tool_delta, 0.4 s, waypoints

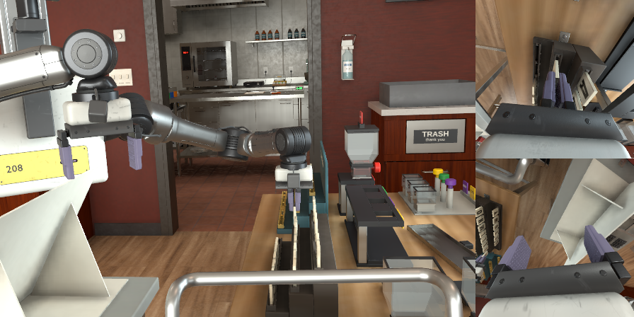R -223 151 760, 0 100 0, -89 0 -46, 94. L 134 378 1246, 0 100 0, 99 0 -13, 5. Base. Camera 508, -1 19 98, 100 5 0

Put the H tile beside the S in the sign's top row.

R500500500 L531488473498500500495 B500500500
